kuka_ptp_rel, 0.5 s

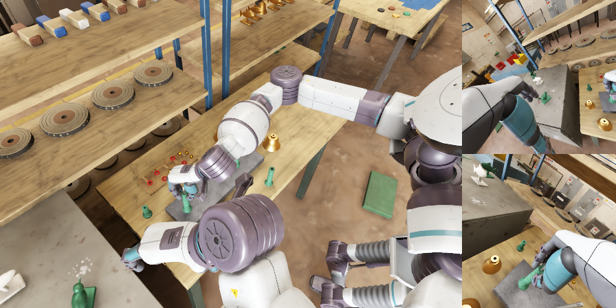R joints 109 20 -88 102 -136 89 -93, 753 106 142, 3 0 -100, 100 -9 3, 13, tips 21 38 153, 34 70 154, 9 74 155. L joints 107 75 -44 123 75 -102 54, 594 399 436, 0 -1 -100, -97 -24 0, 119, tips 21 14 152, 30 -130 154, 6 -130 154. Torso joints 437. Base. Camera 445 544 992, 20 -61 -77, -94 -34 3

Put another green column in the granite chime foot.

R: PTP_REL {A1 3.65, A2 -0.35, A3 3.38, A4 -0.27, A5 4.14, A6 2.95, A7 -2.41}
R: GRIP(39.2)
R: SET_thumb({thumb_x -0.3, thumb_y -14.2, thumb_z 0.2})
R: SET_index({index_x -1.1, index_y 18.5, index_z 0.2})
R: SET_middle({middle_x 0.0, middle_y 13.8, middle_z 0.5})
L: PTP_REL {A1 0.24, A2 -0.12, A3 0.12, A4 -0.13, A5 0.06, A6 -0.21, A7 -0.08}
SET_torso({t1 -1.7})
